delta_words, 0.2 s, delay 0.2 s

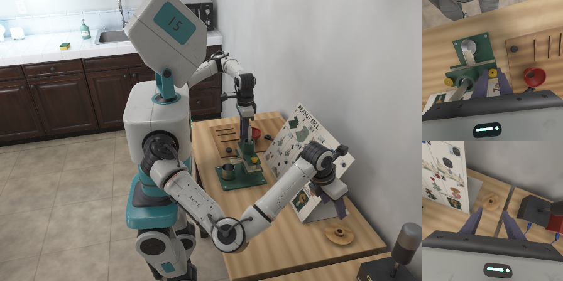R 354 744 724, 38 91 18, 42 0 -91, 60. L 115 776 1172, -1 100 0, -13 0 99, 25. Base. Camera 924, -2 56 83, 100 3 0

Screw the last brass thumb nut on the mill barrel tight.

R away 1 L right 3 away 2 cw 52 tipright 1 close 25 B500500500
